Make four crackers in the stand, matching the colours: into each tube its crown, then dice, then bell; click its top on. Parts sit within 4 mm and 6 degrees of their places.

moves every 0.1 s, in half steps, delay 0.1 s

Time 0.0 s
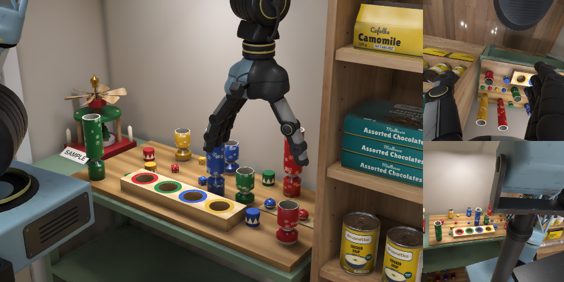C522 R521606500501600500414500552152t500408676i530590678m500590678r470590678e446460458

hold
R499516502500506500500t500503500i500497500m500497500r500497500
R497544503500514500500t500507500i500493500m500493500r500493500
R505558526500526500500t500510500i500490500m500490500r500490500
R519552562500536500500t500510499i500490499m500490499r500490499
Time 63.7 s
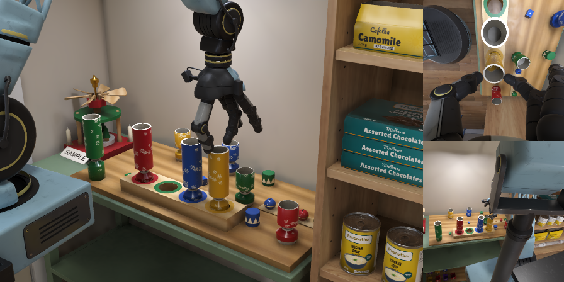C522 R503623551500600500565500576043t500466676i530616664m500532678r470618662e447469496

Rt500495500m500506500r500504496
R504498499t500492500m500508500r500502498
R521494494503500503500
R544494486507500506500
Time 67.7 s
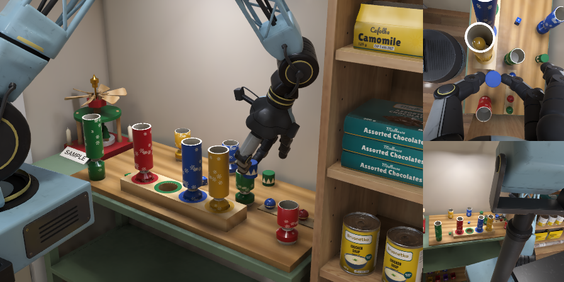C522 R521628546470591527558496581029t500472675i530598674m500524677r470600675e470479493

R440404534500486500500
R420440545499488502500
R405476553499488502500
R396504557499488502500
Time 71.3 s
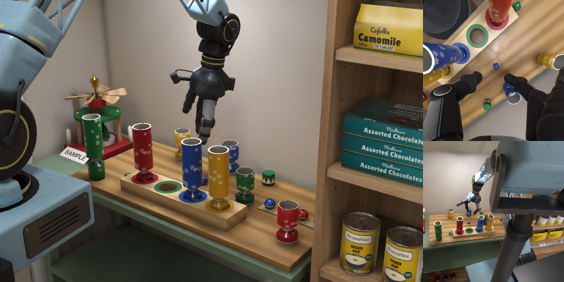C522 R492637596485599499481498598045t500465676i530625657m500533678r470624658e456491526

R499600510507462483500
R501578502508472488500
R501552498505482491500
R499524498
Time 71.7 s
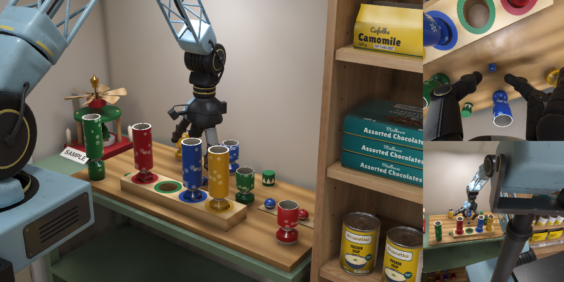C522 R492658600498600501453498588045t500465676i530625656m500533678r470623659e457501535

hold
hold
hold
hold
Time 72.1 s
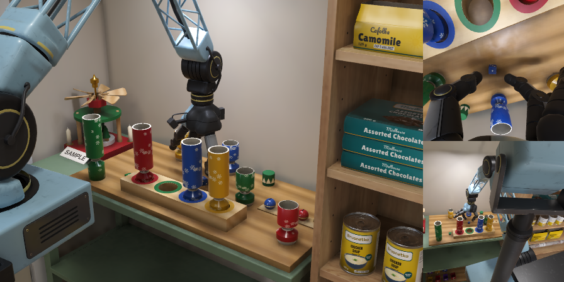C522 R492660599499600501451499587045t500465676i530625656m500533678r470623659e457502536

R501516498t500501500r500502498
R499530498t500505500m500496501
R499538498t500508500m500493501
R499534498t500511500m500490500
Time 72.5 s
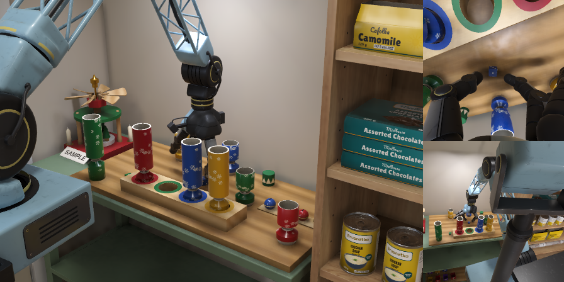C522 R492665599499600501451499587038t500468676i530625656m500530678r470622659e458504538

R501526498t500511500m500489500
R500518500t500503499i500499501m500495498r500502498
Rt500501500m500499500
Rt500502500m500498500r500503497
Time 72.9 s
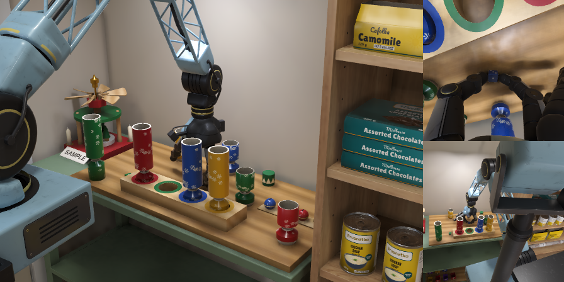C522 R492669599499600501451499587022t500476675i530625657m500521677r470621660e459507539

Rt500502500m500498500r500503497
Rt500505499i500496504m500492498r500501499
Rt500502500i500501500m500498500r500503497
Ri500500499m500498499
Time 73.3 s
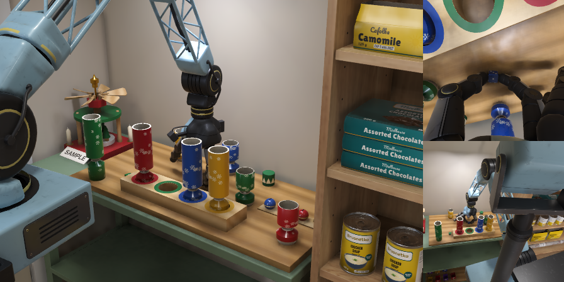C522 R492669599499600501451499587017t500478676i530623659m500519677r470620661e459507539

R500496500t500505499i500498501m500493498r500501499
R500474500502502501500t500508497i500494505m500488495r500497503
R501446498502506501500i500493505m500489496r500493505e480464482
R501412496500516500500t500508497i500494504m500488496r500493505e467446469
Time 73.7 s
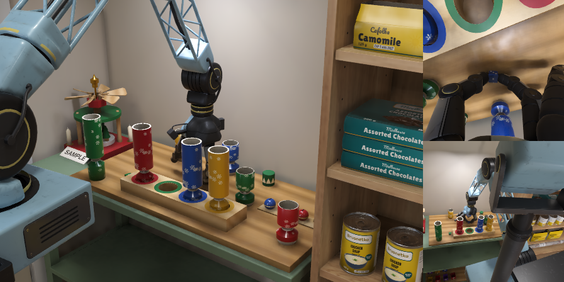C522 R492664599499600502453498588015t500479675i530614666m500518677r470616664e458503537

R499392496500524500500i500496503r500492505e458434460
R499380489498528499500i500499500r500492505e456428452
R498378479498532499500i500501499r500492505e453428447
R495382469498534499500r500492505e453430440
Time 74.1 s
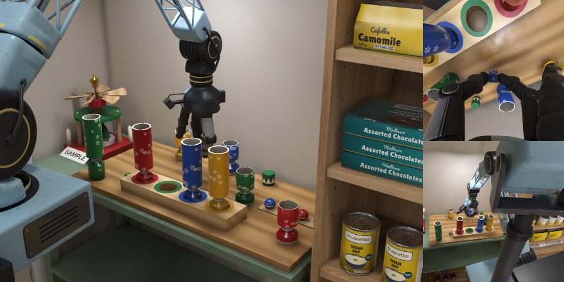C522 R492644597500600502468498595015t500479675i530606671m500518677r470608670e451493530

R492390456499534502500r500492504e453432434
R489406432499532502500
R487428411498532499500
R484456393498530499500r500495502
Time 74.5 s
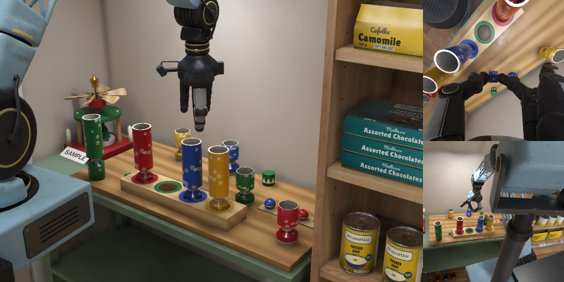C522 R489621583500600503494497600015t500479675i530603673m500518677r470599675e439475513

R484480391498528501500
R488508413498520501500
R493524446498512501500
R497524476498506499500
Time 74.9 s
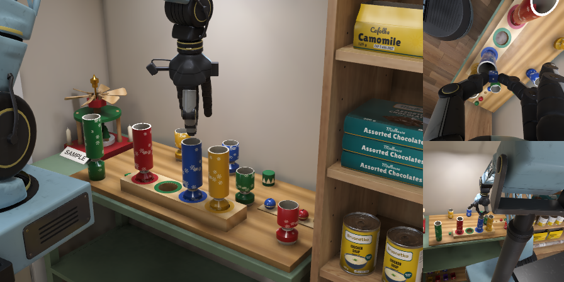C522 R486621566500600502509498600015t500479675i530603673m500518677r470595676e436469503

hold
hold
hold
R501502498t500506498i500504498m500491497
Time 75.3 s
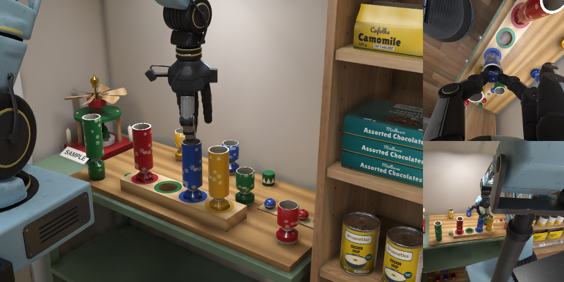C522 R486622565501600502510498599015t500479675i530603673m500518677r470595676e436469503

R499504496t500502499i500501499m500497499
R499504496t500499500i500499500m500501500
Ri500499501
Rt500499500i500496502
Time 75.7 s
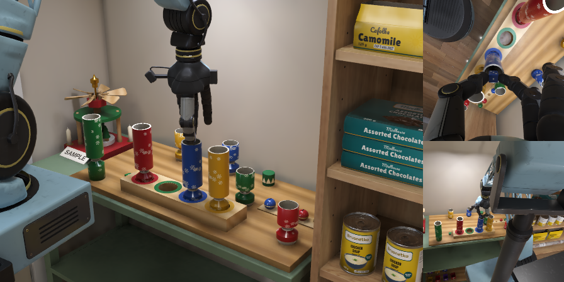C522 R486623564501600502510498599018t500478675i530603673m500519678r470595676e436469503

Rt500499500m500501500
Rt500496500i500501500m500503500r500504498
Rt500492500i500509495m500508500r500512494
Rt500491500i500516489m500510500r500520489
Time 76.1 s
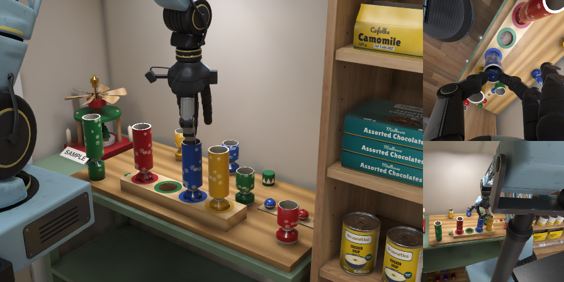C522 R486623564501600502510498599025t500475676i530604673m500523678r470599674e436469503

Ri500515489r500520488
Rt500496500i500509493r500516489
Rr500510492
R504494499t500497500i500505496m500502500r500506495
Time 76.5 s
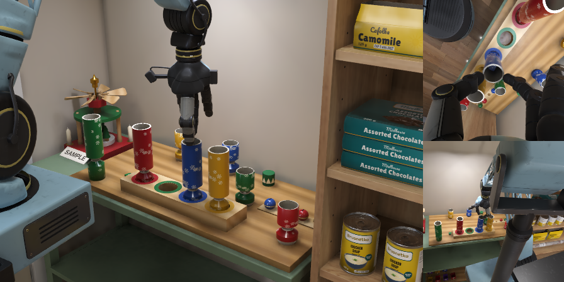C522 R486623564501600502510498599039t500468676i530614666m500530678r470621660e436469503

R515478500500504500500t500494500i500505496m500506500r500503497
R537468501500510500500t500491500i500505496m500509500r500503497
R571476498499518502500t500491500i500505496m500508500
R599492498499524502500t500494500i500505496r500504496
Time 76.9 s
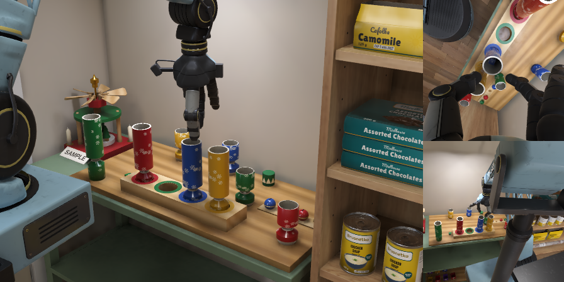C522 R494618564501600502517498599054t500461676i530618663m500538678r470621660e437469502

R613502498500528500500i500505496
R613510498498530499500i500505495
R609522499498530499500m500501500r500503497
R602544499500532500500i500504496
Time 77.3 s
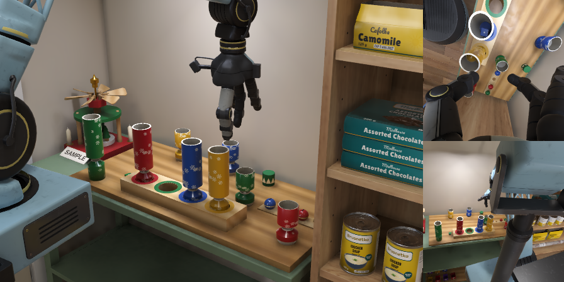C522 R517620564500600500537500593059t500458676i530621661m500540678r470621660e449476509

R588566499501532498500i500503497
R570586498501532498500i500503497
R548602500501532498500r500503497e548566556
R534608498500530500500i500503497
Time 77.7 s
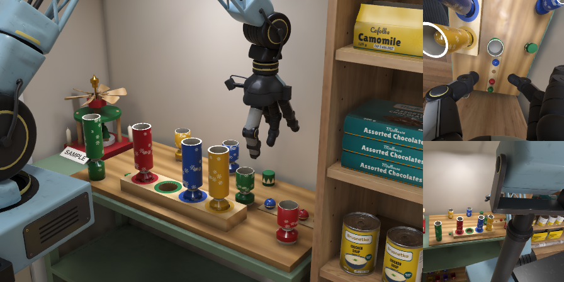C522 R532636563500600500557500582060t500458676i530619662m500540678r470620661e461488519

R519610499501526498500i500503497
R510602501501522498500i500503497r500503497
R502582499501518498500i500503497
R500554500501512498500r500503497
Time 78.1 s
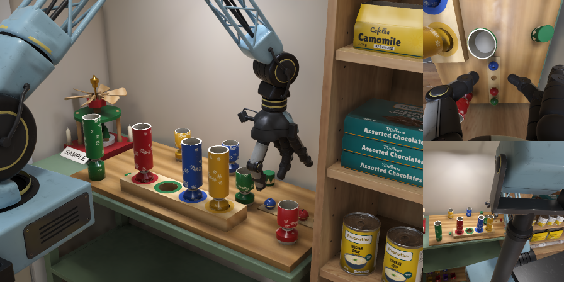C522 R536655563500600500569501572060t500458676i530617664m500540678r470619662e467499526

R498526499r500506494
hold
Ri500506495
hold
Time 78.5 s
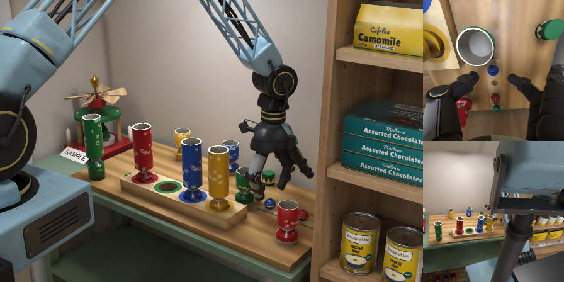C522 R535660563500600500572500570060t500458676i530616664m500540678r470619662e469503529

R500506500t500503500i500509492m500497500
R498524501t500506500m500494500
R498538501t500509500m500491500
R498542501t500511500m500489500
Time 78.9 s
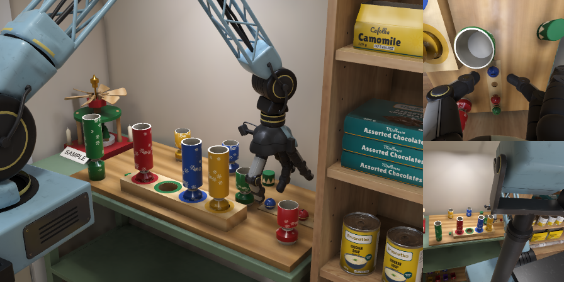C522 R535663563500600500572500570053t500461676i530620661m500537678r470619662e470504530

R499534502t500512500i500504496m500489500
R498526501t500501500m500499500
R499516502t500506499i500502498m500491498r500504496
R498508499t500502500i500504496m500498500r500506495
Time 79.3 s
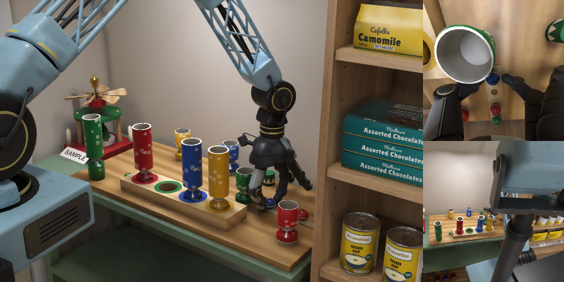C522 R535670564500600500572500570035t500470676i530620661m500527678r470619662e473509532

Rt500505500m500496500
Rm500498501
Rt500502500m500500501
Rt500507498i500504497m500490497r500499501
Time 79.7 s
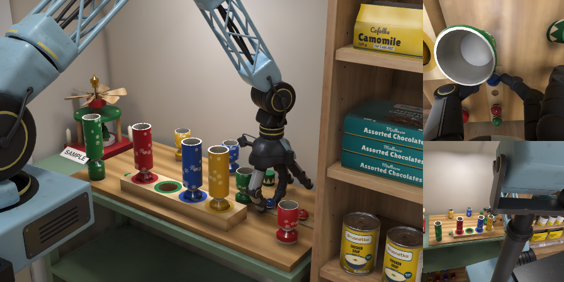C522 R535670564500600500572500570029t500472676i530619662m500524678r470624658e473509532

Rt500514496i500499500m500480493r500495504
Rt500518494i500495504m500474490r500491508
Ri500492506
R499494498i500492506r500492506
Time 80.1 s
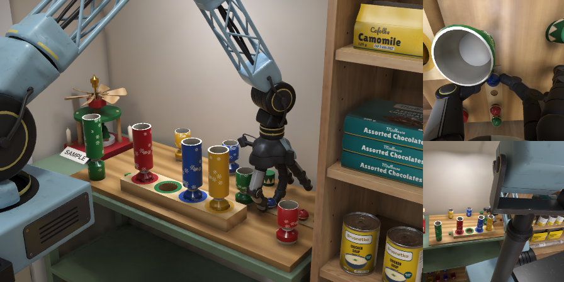C522 R535670564500600500572500570023t500475675i530616664m500521677r470617664e473509532

R499470498t500514495i500492506m500477491r500492506
R496438499t500510497i500492505m500480492r500492505
R494404500500502500500t500493504i500504497m500512505r500503497
R489388501500504500500t500490504i500516487m500517507r500515488e447434474
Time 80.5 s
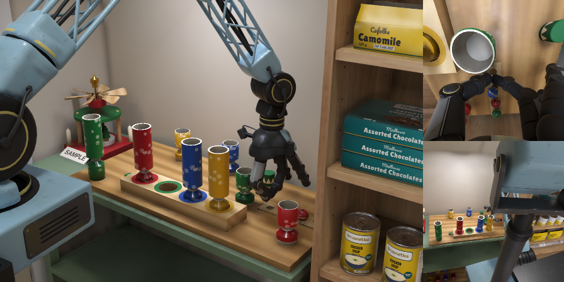C522 R534659564500600500572499570000t500484673i530608670m500507673r470609669e469502528

R486394498499504502500r500514489
R487436500r500510492
Rm500502500
hold
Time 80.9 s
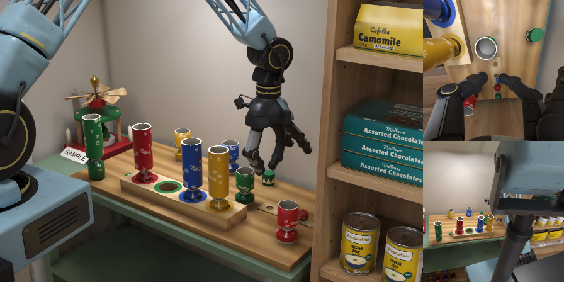C522 R532644564500600501573499568022t500476676i530624657m500521678r470624658e462493524

R500500500500500500500
hold
R500498500
hold
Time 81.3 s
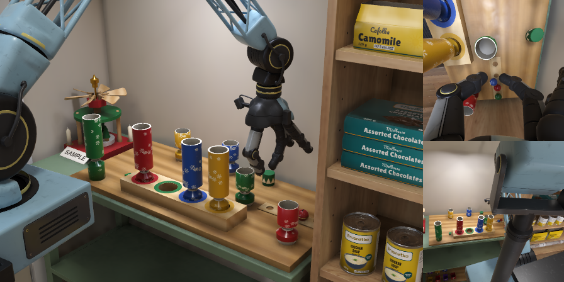C522 R532644564500600501573500568023t500476676i530624657m500522678r470625657e462493524

hold
hold
hold
hold
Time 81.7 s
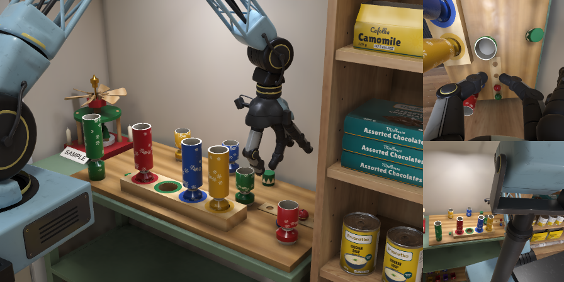C522 R532644564500600501573500568023t500476676i530624657m500522678r470625657e462493524

hold
hold
hold
hold
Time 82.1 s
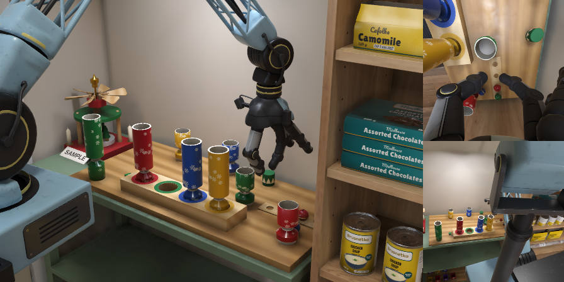C522 R532644564500600501573500568023t500476676i530624657m500522678r470625657e462493524

hold
hold
hold
hold
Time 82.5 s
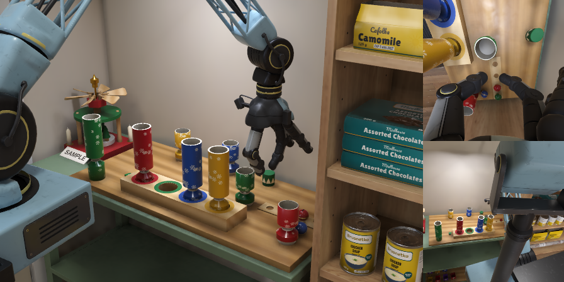C522 R532644564500600501573500568023t500476676i530624657m500522678r470625657e462493524

hold
hold
hold
hold
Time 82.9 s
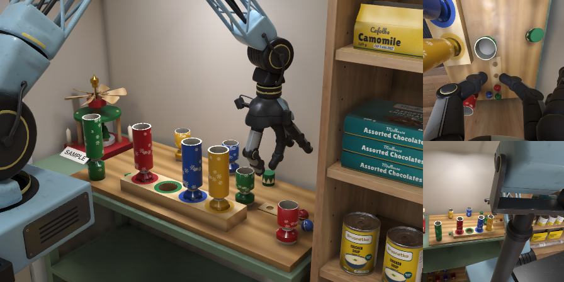C522 R532644564500600501573500568023t500476676i530624657m500522678r470625657e462493524

hold
hold
hold
hold
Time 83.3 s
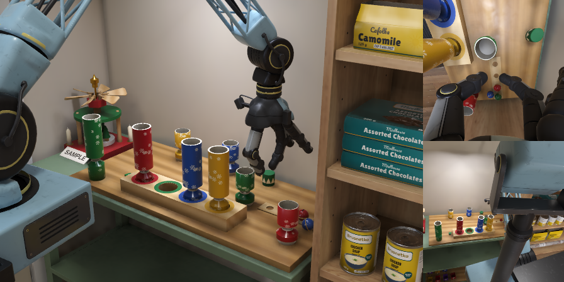C522 R532644564500600501573500568023t500476676i530624657m500522678r470625657e462493524

hold
hold
hold
hold
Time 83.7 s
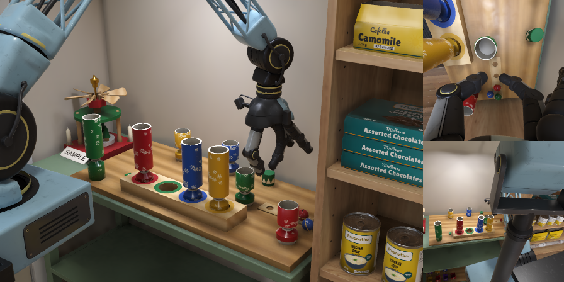C522 R532644564500600501573500568023t500476676i530624657m500522678r470625657e462493524

hold
R514510489t500497500m500504500
R529522479500502500500t500493500m500507500
R549538467500504500500t500490500m500510500
R562544458500506500500t500489500m500511500
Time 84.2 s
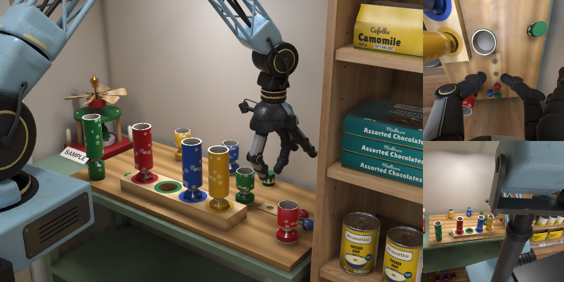C522 R538649560500600500574500567035t500470676i530624657m500528678r470625657e466496524

R568548453500508500500t500488500m500511500
R566548455500508500500t500490500m500509500
R553540463
R539528474501502498500
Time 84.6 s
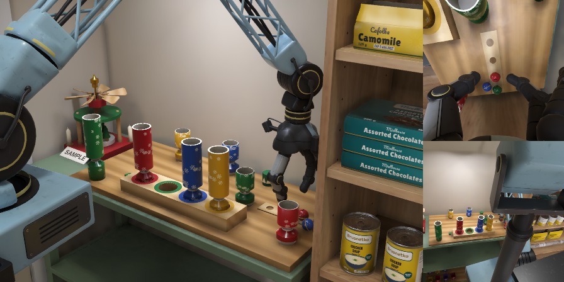C522 R551658551499600500577501564057t500459676i530624657m500539678r470625657e478504523

R521514485501502498500
hold
hold
hold
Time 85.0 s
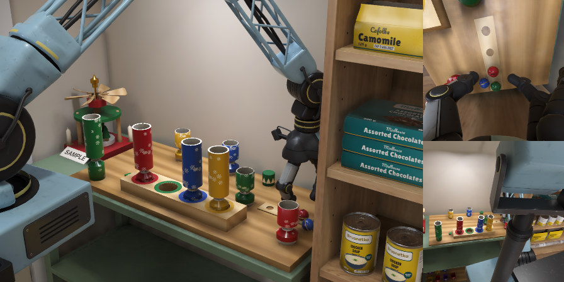C522 R553660550500600500578500563059t500458676i530624657m500540678r470625657e480506522

R501518498t500504500m500497500
R502536499t500507500m500493500
R502546499t500510500m500490500
R504538501t500511500m500489500
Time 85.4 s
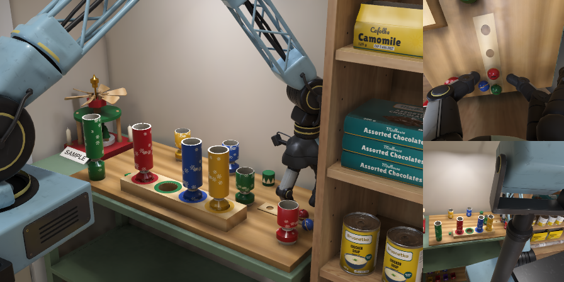C522 R554666549500600500578500563048t500463676i530624657m500534678r470625657e483510524

R500530500t500512500m500488500
R500520500t500503499i500500501m500496499r500499501
R500510500t500508498i500495504m500488497r500497503
Rt500501500i500499500m500498500r500499500
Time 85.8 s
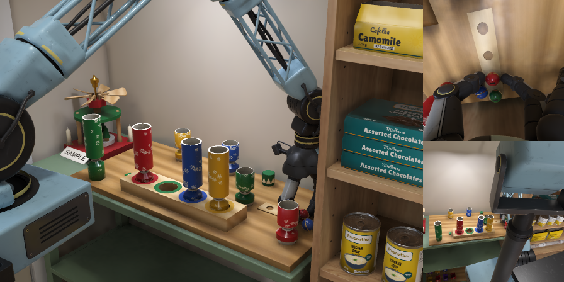C522 R554670549500600500578500563030t500471675i530624658m500524677r470624658e485512524

Rt500502500m500498500
Rt500509498i500502498m500490497r500498502
Rt500515495i500499501m500480492r500493505
Rt500517494i500495504m500478491
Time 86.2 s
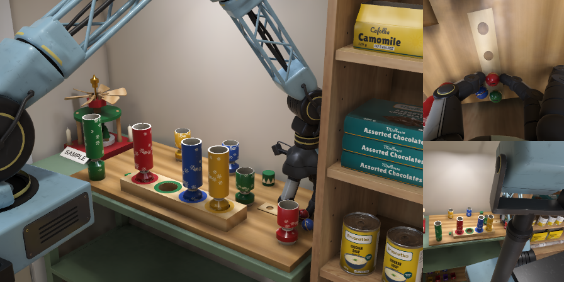C522 R554670549500600500578500563026t500473675i530618663m500522677r470623659e485513524

R499500498t500516495i500494504m500477491r500492506
R497478497i500494505m500477491r500492505
R496448499500498500500t500513496i500494504r500492505
R489408503500496500500i500492505r500492505e457444489
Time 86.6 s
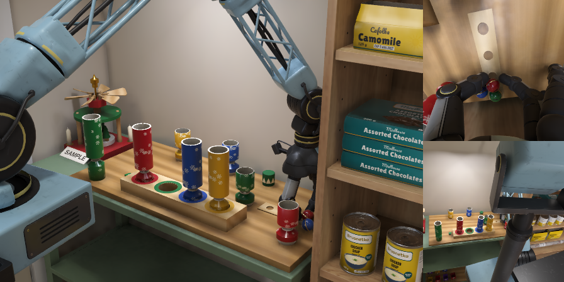C522 R554666549500600500577500564000t500485672i530610669m500505671r470610667e483509523

R481388509500494500500t500491504i500512491m500517507r500515489
R468388516500492500500i500513490
R474428511
R488472505i500508493r500505496
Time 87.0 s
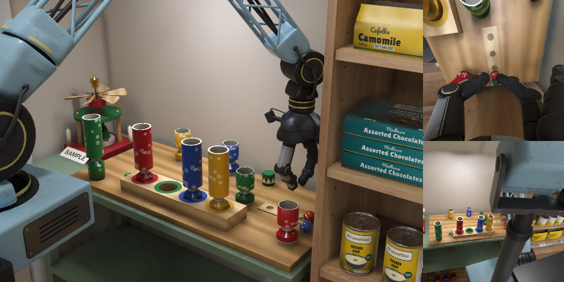C522 R549646551501600501574499567016t500479675i530618662m500518677r470622659e474498520

hold
hold
hold
hold
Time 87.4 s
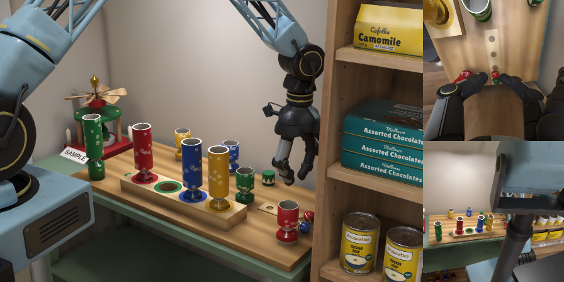C522 R549645551500600500574500567022t500477675i530624657m500522678r470625657e472496520

hold
hold
hold
hold
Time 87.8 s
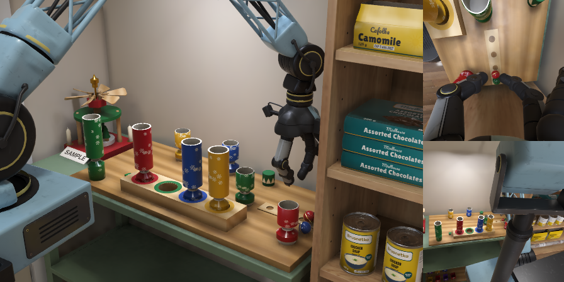C522 R549645552500600500574500567022t500476675i530625657m500522678r470625657e472496520

hold
hold
hold
hold
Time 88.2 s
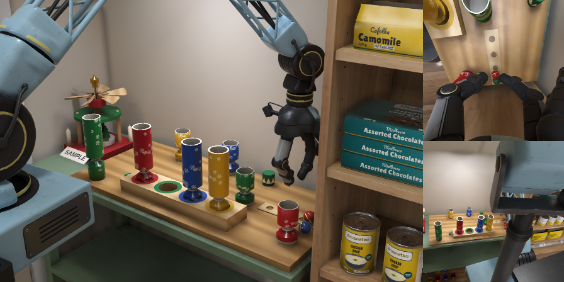C522 R549645552500600500574500567022t500476675i530625657m500522678r470625657e472496520

R498472501500498500500t500497500m500503500
R491440503500496500500t500493500m500506500
R471410512501494498500t500490500m500509500
R450402523501492498500t500488500m500511500
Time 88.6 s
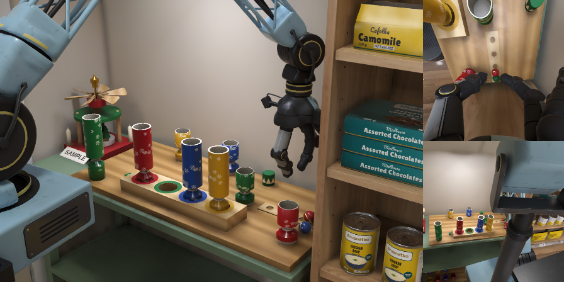C522 R546635553501600501573499569033t500471676i530625657m500527678r470625657e467490517

R423412534500490500500t500488500m500512500
R404430543500490500500t500488500m500512500
R390456549499490502500t500488500m500512500
R383472551499488502500t500488500m500511500
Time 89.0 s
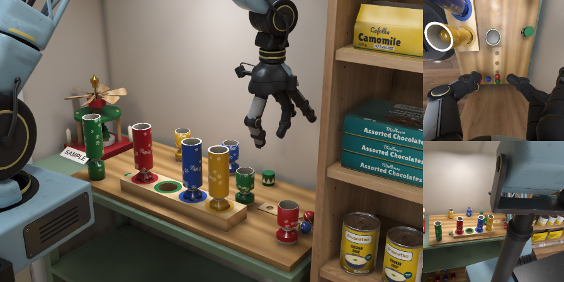C522 R531621559501600501568498573057t500459676i530625657m500540678r470625657e455481513

R381486550500488500500t500491500m500508500
R382494553500488500500
R380498554500488500500e438486507
R382498555499488502500
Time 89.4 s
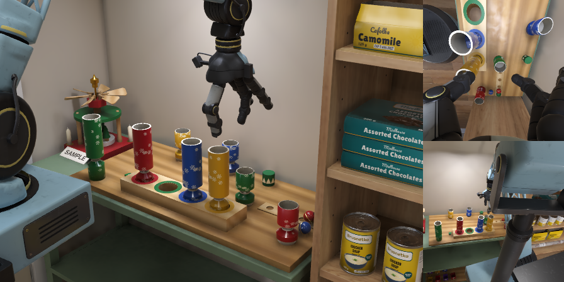C522 R503619572502600502561498579076t500449676i530625657m500549678r470625657e438474512

R380498552500488500500
R381498550500486500500
R380498552500486500500
R380498552502488501500
